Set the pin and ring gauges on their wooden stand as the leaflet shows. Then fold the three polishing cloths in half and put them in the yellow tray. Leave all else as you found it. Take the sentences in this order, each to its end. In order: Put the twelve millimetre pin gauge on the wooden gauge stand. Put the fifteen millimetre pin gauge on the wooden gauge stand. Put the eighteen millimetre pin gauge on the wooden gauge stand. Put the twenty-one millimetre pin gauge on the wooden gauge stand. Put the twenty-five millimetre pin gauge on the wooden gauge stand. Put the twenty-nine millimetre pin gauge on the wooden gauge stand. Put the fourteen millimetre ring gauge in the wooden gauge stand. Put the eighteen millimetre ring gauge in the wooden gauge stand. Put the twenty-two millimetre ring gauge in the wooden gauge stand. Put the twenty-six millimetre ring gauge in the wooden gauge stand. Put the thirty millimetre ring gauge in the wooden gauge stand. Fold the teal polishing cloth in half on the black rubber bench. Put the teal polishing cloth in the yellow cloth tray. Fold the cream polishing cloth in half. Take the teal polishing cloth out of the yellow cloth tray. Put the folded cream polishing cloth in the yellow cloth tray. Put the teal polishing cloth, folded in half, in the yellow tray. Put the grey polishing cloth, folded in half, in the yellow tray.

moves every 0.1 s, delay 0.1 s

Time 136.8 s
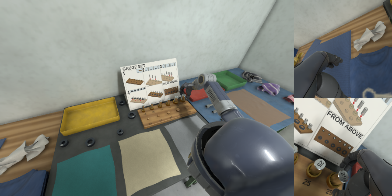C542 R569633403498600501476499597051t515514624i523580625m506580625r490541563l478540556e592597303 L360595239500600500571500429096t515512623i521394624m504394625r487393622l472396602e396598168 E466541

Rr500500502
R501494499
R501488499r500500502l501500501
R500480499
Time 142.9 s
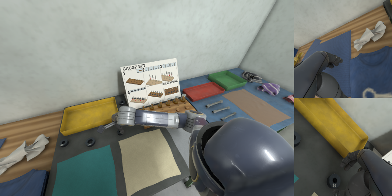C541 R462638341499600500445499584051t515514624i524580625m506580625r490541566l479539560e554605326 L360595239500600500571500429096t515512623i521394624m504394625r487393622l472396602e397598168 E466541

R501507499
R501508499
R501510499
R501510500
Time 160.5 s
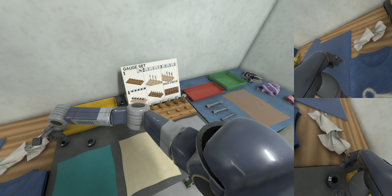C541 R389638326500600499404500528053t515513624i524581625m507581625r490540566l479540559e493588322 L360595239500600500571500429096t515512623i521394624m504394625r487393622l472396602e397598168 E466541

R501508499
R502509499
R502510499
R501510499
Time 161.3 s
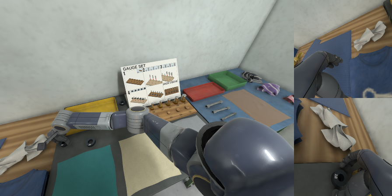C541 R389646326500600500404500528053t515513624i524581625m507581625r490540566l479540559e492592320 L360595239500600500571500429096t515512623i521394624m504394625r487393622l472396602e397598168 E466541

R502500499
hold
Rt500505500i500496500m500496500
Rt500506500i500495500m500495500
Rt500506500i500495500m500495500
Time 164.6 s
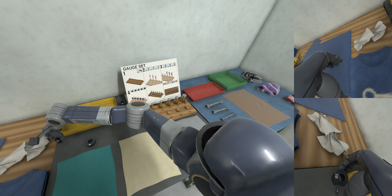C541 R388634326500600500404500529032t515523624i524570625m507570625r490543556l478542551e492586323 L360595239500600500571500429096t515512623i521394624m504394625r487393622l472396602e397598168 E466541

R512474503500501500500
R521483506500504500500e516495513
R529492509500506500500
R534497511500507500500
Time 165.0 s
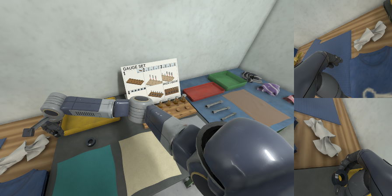C541 R393623327500600500405500531032t515523624i524570625m507570625r490543556l478542551e496583327 L360595239500600500571500429096t515512623i521394624m504394625r487393622l472396602e397598169 E466541

R535499511500507500500
R535499511500507500500
R535500511500507500500e528504511
R535499511500507499500
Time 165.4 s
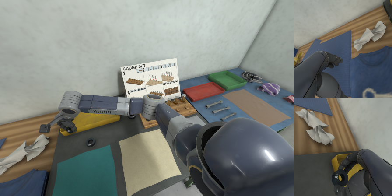C542 R408622332499600501409499541032t515523624i524570625m507570625r490543556l478542551e509586332 L360595239500600500571500429096t515512623i521394624m504394625r487393622l472396602e397598168 E466541

R535499511500507499500
R535499511500507500500
R536499511500507500500
R536499511500507499500
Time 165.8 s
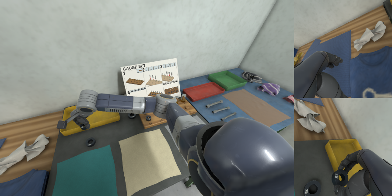C542 R423622337499600501414499551032t515523624i524570625m507570625r490543556l478542551e522589336 L360595239500600500571500429096t515512623i521394624m504394625r487393622l472396602e397598168 E466541

R535499511500507499500e528504502
R534499511500506500500e529503501
R535500511499507500500e530504499
R535500511499507500500e529505497
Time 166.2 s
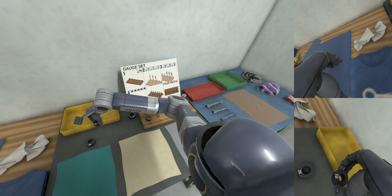C542 R438622342500600501420499560032t515523624i524570625m507570625r490543556l478542551e535592336 L360595239500600500571500429096t515512623i521394624m504394625r487393622l472396602e397598168 E466541

R535499511500507500500e528505496
R535499511500507499500e528505495
R535499511500507499500e528505494
R535499511500507500500e528504492
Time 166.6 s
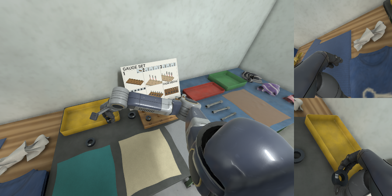C542 R453622346500600500427499568032t515523624i524570625m507570625r490543556l478542551e548594334 L360595239500600500571500429096t515512623i521394624m504394625r487393622l472396602e397599168 E466541

R535499511500507500500
R535499511500507500500
R535499511500506499500
R535499511500507499500e526502488
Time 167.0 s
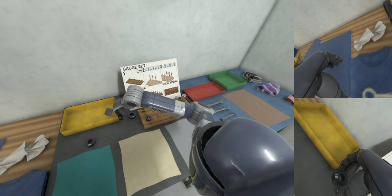C542 R468622351499600501435499576032t515523624i524570625m507570625r490543556l478542551e561597329 L360595239500600500571500429096t515512623i521394624m504394625r487393622l472396602e397598168 E466541

R534499511500507500500e526502487
R534500510500507500500e525503485
R535500510500507500500e523503484
R535499511500507500500e522502483
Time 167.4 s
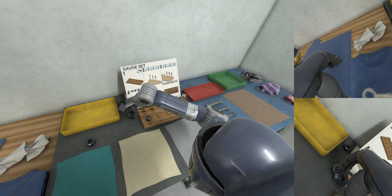C542 R483622356500600501443499582032t515523624i524570625m507570625r490543556l478542551e572598322 L360595239500600500571500429096t515512623i521394624m504394625r487393622l472396602e397598168 E466541

R535499511500507500500e520501483
R534499511500507500500
R534499511500507500500
R535499511500507499500
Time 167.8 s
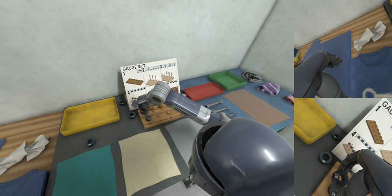C541 R498622361499600501452499588032t515523624i524570625m507570625r490543556l478542551e581600314 L360595239500600500571500429096t515512623i521394624m504394625r487393622l472396602e396598168 E466541

R535499510500507499500e516499483
R534499510500507500500e515499483
R532501510500506500500e513501483
R524508507500505500500e508505485
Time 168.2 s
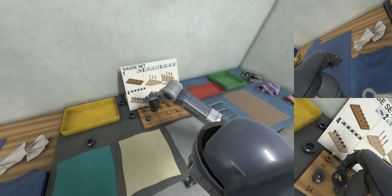C541 R514622365500600501462499592032t515523624i524570625m507570625r490543556l478542551e588600306 L360595239500600500571500429096t515512623i521394624m504394625r487393622l472396602e396598168 E466541

R514515504e503508487
R506517502e500509490
R502515500e499507493
R501509499
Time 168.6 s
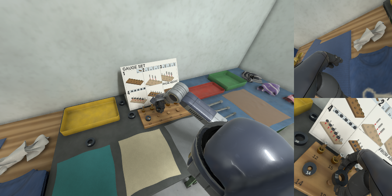C541 R520628368500600500466500594032t515523624i524570625m507570625r490543556l478542551e590603300 L360595239500600500571500429096t515512623i521394624m504394625r487393622l472396602e396598169 E466541

R501502499500501500500
hold
hold
hold
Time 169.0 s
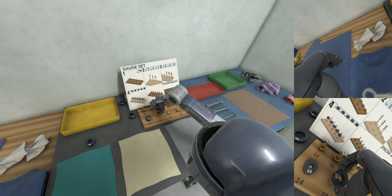C541 R521630368500600500467500594032t515523624i524570625m507570625r490543556l478542551e590604299 L360595239500600500571500429096t515512623i521394624m504394625r487393622l472396602e396598168 E466541

hold
R500499499
hold
R500499499
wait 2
R500502499
R500506499
R501510499
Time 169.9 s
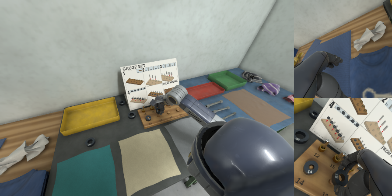C541 R520631367500600500467500594032t515523624i524570625m507570625r490543556l478542551e590604299 L360595239500600500571500429096t515512623i521394624m504394625r487393622l472396602e396598168 E466541

R501511499
R501510499
R501507499
R500504499
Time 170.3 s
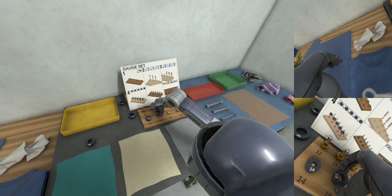C541 R520635367500600500467500594032t515523624i524570625m507570625r490543556l478542551e589607296 L360595239500600500571500429096t515512623i521394624m504394625r487393622l472396602e396598168 E466541

hold
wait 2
R501499499
R502500500
R502501500
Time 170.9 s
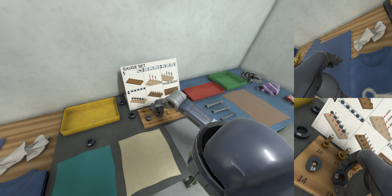C541 R520637367500600500467500594032t515523624i524570625m507570625r490543556l478542551e589608296 L360595239500600500571500429096t515512623i521394624m504394625r487393622l472396602e396598168 E466541

R501503499
R501503499
R501503499
R500503499
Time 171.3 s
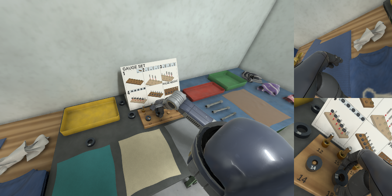C541 R521638367500600500467500594032t515523624i524570625m507570625r490543556l478542551e589608295 L360595239500600500571500429096t515512623i521394624m504394625r487393622l472396602e396598168 E466541

R500504500
R501504500
R501504499
R501503499
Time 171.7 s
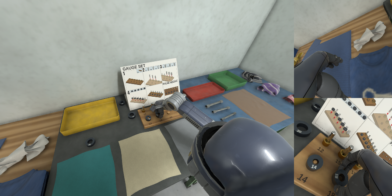C541 R521640368500600500467500594032t515523624i524570625m507570625r490543556l478542551e588609294 L360595239500600500571500429096t515512623i521394624m504394625r487393622l472396602e396598169 E466541

hold
R501500499
R501501499
hold
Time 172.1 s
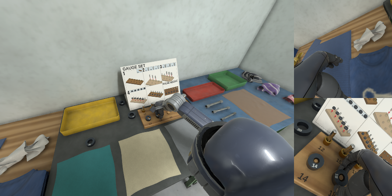C541 R521641367500600500467500594032t515523624i524570625m507570625r490543556l478542551e588610294 L360595239500600500571500429096t515512623i521394624m504394625r487393622l472396602e396598169 E466541

R501502500
hold
R501503499
R501500500
hold
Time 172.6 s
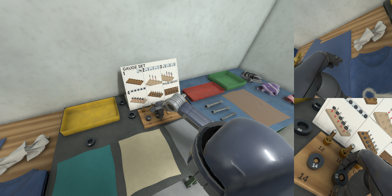C541 R521641368500600501467499594032t515523624i524570625m507569625r490543556l478542551e588610294 L360595239500600500571500429096t515512623i521394624m504394625r487393622l472396602e396598169 E466541

hold
R501500499
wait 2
Rt500514497i499492498m500494498
Rt500501500i500499500m500499500
Rt500499500i500501500m500501500
Rt500498500i500503500m500502500
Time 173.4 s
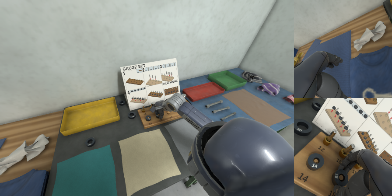C541 R521641368500600500467500594034t515522624i525571625m507570625r490543556l478542551e588610294 L360595239500600500571500429096t515512623i521394624m504394625r487393622l472396602e396598169 E466541

Rt500497500i500504500m500503500
Rt500493500i500507500m500507500r500499502l500499501
Ri499506500r500498504l501498503
Rt500495500i499506500r500496505l501497504
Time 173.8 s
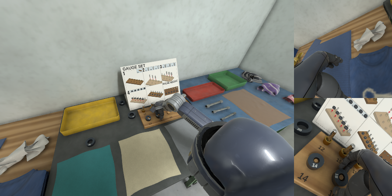C541 R521641368500600500467500594044t515517624i524576625m507576625r490543557l478541552e588610294 L360595239500600500571500429096t515512623i521394624m504394625r487393622l472396602e396598169 E466541

Rt500499500r500499506l501499505
Ri500501500r500500504
R500497499t500501500i500499500r500501503l500500502
R500490499i500498500r500500502l500500502
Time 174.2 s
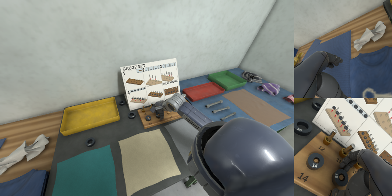C541 R521641368500600500467500594050t515515624i524580625m507578625r490541563l479539557e588610294 L360595239500600500571500429096t515512623i521394624m504394625r487393622l472396602e396598169 E466541

R501482500r500500502
R501474500l500500502
R500469499r500500501
R500468499e504483515
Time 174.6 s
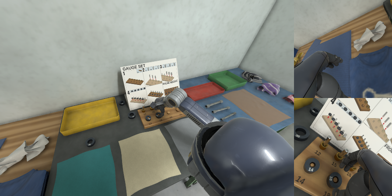C541 R521632368500600500467500594048t515515624i524579625m507578625r490541565l478539559e589607297 L360595239500600500571500429096t515512623i521394624m504394625r487393622l472396602e396598169 E466541

R500474499e504485512
R501487499
hold
hold
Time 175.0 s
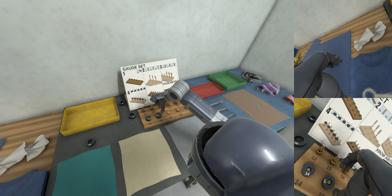C541 R521624367500600500467500594048t515515624i524579625m507578625r490541565l478539560e590602301 L360595239500600500571500429096t515512623i521394624m504394625r487393622l472396602e396598169 E466541

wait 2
R494499497501500499500t500495500i500505500m500505500
R486498495501500498500
R478497494501500497500
R473496492502500495500i500501500
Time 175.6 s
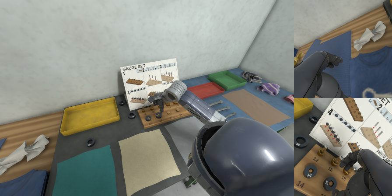C541 R518624367501600501467500594055t515512624i524582625m507582625r490541565l478539560e588602304 L360595239500600500571500429096t515512623i521394624m504394625r487393622l472396602e396598169 E466541

R469496490502500494500
R467496490502500495500e476489532
R466495490502500495500
R466495490502500494500
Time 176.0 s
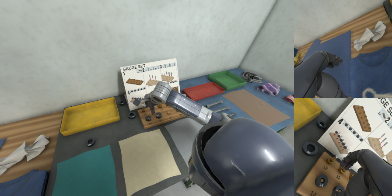C541 R505622363509600504467500594058t515510624i524583625m507583625r490541565l478539560e580598316 L360595239500600500571500429096t515512623i521394624m504394625r487393622l472396602e396598168 E466541

R466495490502500494500
R466496490502500495500
R466496490502500495500e460488523
R467496490503500494500
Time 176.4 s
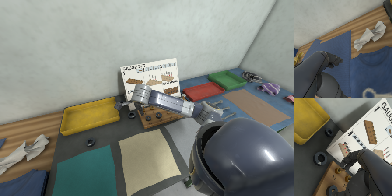C542 R490620360518598506467500594058t515510624i524583625m507583625r490541565l478539560e564594329 L360595239500600500571500429096t515512623i521394624m504394625r487393622l472396602e397598168 E466541

R467496491503499494500
R468496493502499495500
R471497500501500496500
R475498509501500497500
